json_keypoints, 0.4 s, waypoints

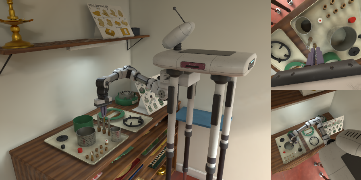R 521 351 1029, 0 1 -100, 25 97 1, 6. Base. Camera -401 1225 1613, 57 -76 -31, -80 -59 -2
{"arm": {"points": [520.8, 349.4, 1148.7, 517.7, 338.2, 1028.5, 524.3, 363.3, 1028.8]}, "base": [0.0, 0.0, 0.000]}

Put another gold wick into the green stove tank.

{"arm": {"points": [567.1, 212.7, 1164.3, 563.7, 203.2, 1044.3, 571.0, 221.9, 1044.3]}, "base": [-0.2, 0.1, 0.000]}
